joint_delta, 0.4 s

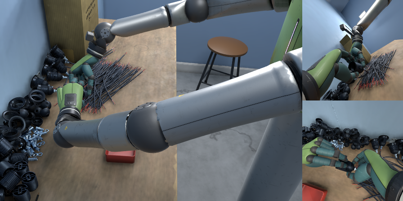R joints 65 18 -78 47 96 -46 22, 679 -38 93, -34 53 -78, 94 18 -28, 15, tips 17 26 124, 15 66 125, 6 45 63, -10 43 56, -22 42 51. L joints 64 17 -109 40 38 53 42, 674 -1 115, 31 -75 -58, -23 53 -81, 30, tips 16 -23 124, 25 -69 126, 6 -67 125, -10 -43 56, -22 -42 51. Camera 270 709 714, 17 -77 -61, -96 -26 6

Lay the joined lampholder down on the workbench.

R507499493522487502532485t505541482i509458477m500500500r500500500l501499500 L488473501463498508504485t505457481i496524491m499519491r500500500l500500500
